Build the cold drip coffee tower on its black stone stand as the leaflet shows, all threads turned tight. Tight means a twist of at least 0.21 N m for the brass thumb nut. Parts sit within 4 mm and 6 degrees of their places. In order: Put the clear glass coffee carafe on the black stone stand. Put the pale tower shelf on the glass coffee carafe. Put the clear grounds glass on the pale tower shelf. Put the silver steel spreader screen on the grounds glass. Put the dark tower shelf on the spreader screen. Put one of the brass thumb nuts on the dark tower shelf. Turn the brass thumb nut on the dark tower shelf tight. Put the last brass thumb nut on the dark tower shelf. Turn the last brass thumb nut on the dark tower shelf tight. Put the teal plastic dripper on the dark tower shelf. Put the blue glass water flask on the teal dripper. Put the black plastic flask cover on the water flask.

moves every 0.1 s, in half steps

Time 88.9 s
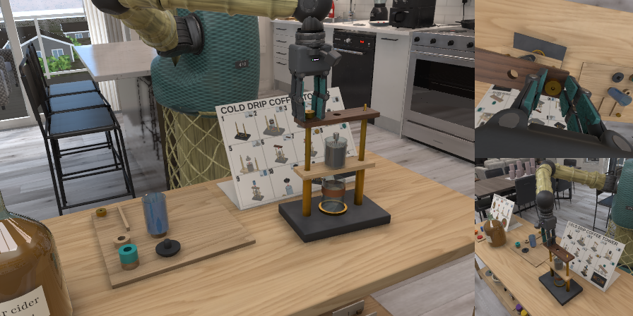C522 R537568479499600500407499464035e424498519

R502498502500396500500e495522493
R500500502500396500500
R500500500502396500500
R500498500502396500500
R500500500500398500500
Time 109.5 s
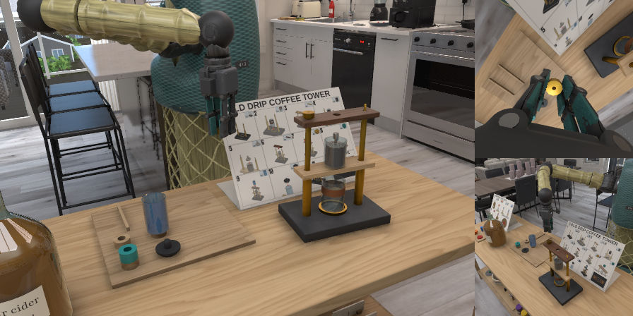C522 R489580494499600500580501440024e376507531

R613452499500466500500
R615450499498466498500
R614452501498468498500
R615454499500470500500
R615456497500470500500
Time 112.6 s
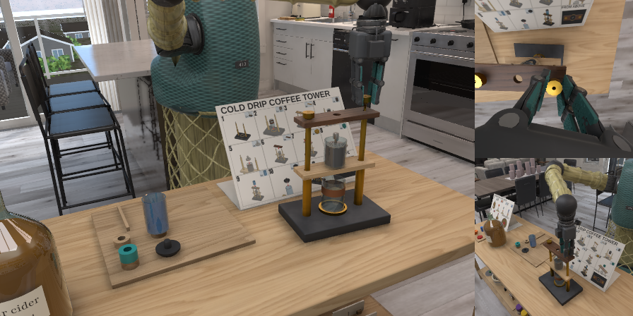C522 R572564491499600501600501505024e457495521

R500512502
R500512502
R500518502
R500518500
hold
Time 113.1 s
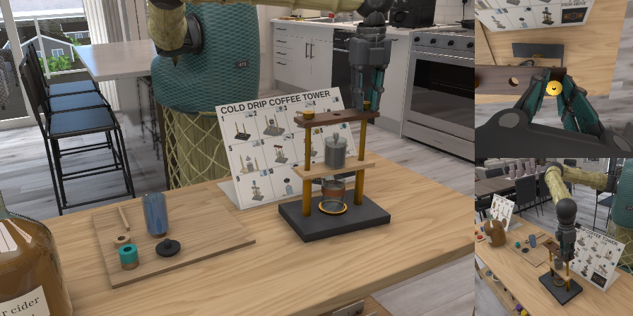C522 R573568491499600501600501505024e457497520

R498502502
hold
hold
R500502502500542500500
R500502502498586500500
R500502502498602500500
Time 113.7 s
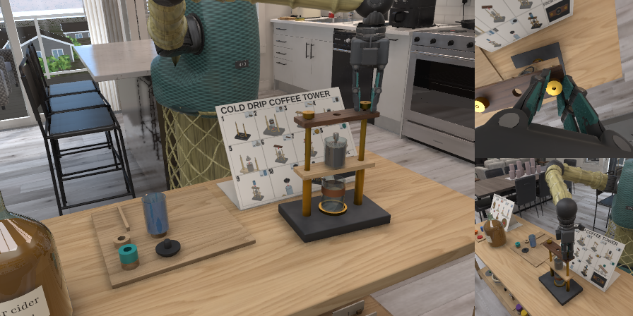C522 R573568491499600500594501465024e457495521

R500502502500604500500
R500502500500606500500
R500502500500606500500
R500502500500604500500
R502502500500606502500
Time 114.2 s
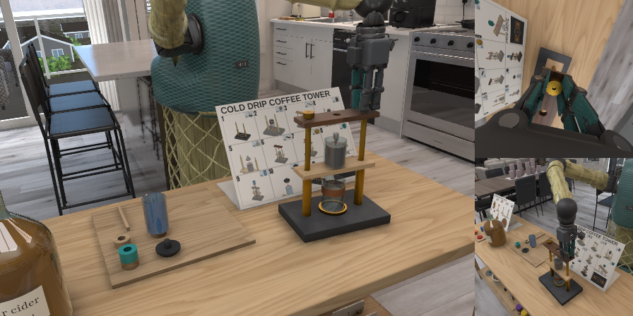C522 R572568491499600500524500403024e459489524

R502502500500608502500
R502502500500608500500
R502502500498608500500
R502502500500610502500
R502504500500608502500
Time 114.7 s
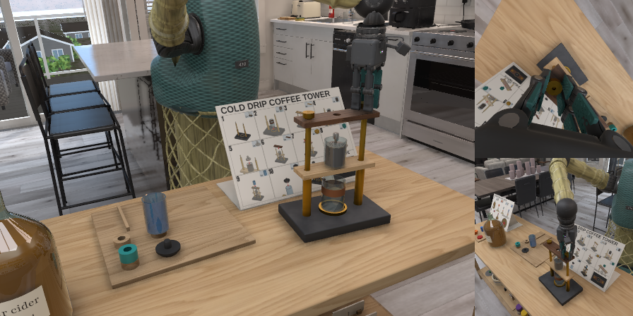C522 R572568491499600501429499429024e463481528

R502504500498608502500
R502504500498608502500e523462528
R502504502500610502500
R502504502500612502500
R502504502500612502500
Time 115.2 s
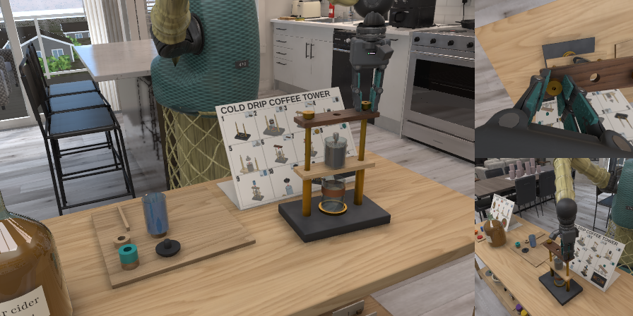C522 R572568491499600501403499524024e468472535

R502504502500612502500
R502504502500614502500e537464538
R502504502500616502500
R502504502500606502500
R502504502500564502500
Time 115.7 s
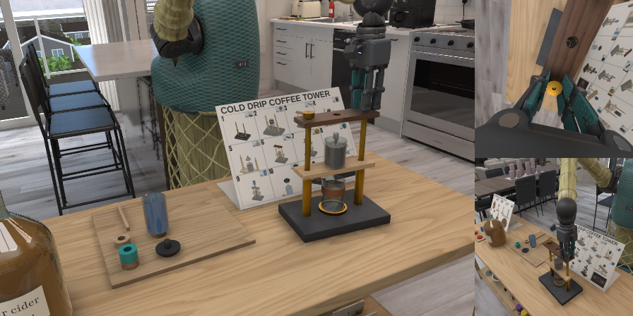C522 R572568490499600500468500595024e476463544

hold
hold
R502504502500500500511
hold
hold
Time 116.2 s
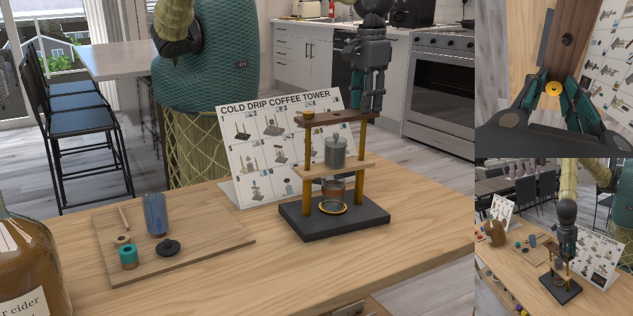C522 R573569491499600500472500596035e478462545

R500498502
hold
R500500502500468500500
R500500500500420500500
R498500498502392500500
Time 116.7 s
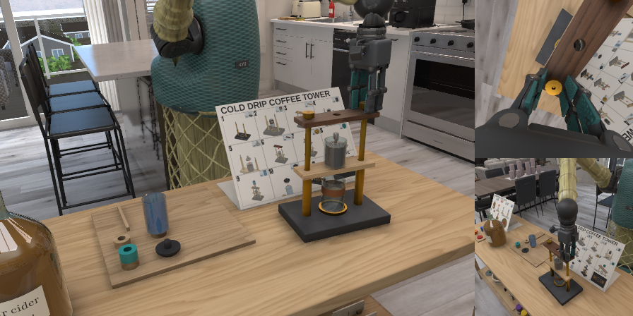C522 R573569491499600500438499578035e475465542

R500500498502386500500e471534465
R502500500500386500500
R502500502500386500500
R500498502500388500500
R498500498500390500500
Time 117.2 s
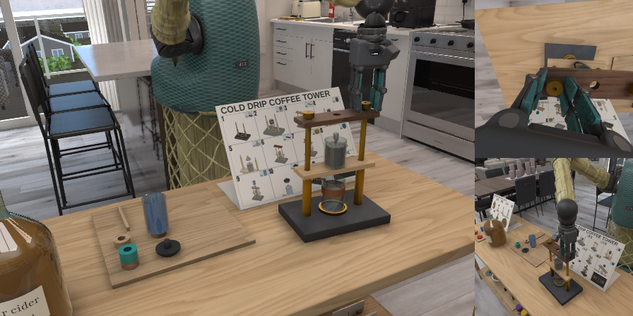C522 R573568491498600500401498484035e467474533

R500500500500390500500
R500500502502390500500
R500500502502392500500
R500500500500392498500e486528483
R500500500500392498500
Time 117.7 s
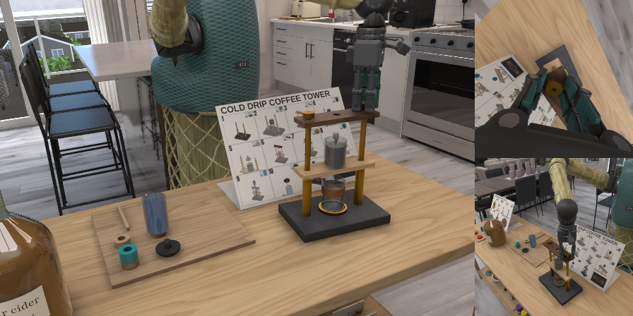C522 R573569491499600500463499407035e462483527

R500500500500392500500
R500500500500392500500
R500500500502392500500
R500498500502396500500
R502500502500396500500
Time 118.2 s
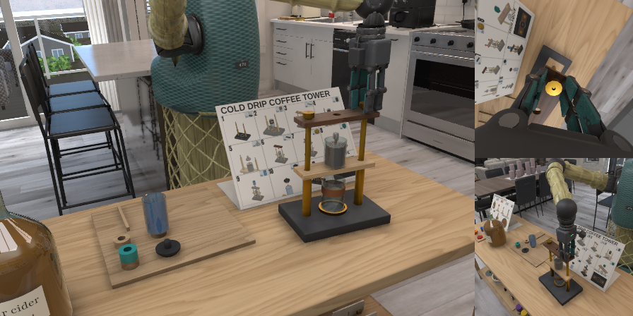C522 R573568491499600500550501413035e459491523

R500500502500396500500
R500502500500396500500
R500500500500396500500
R500500500500396500500
R500500502500396500500
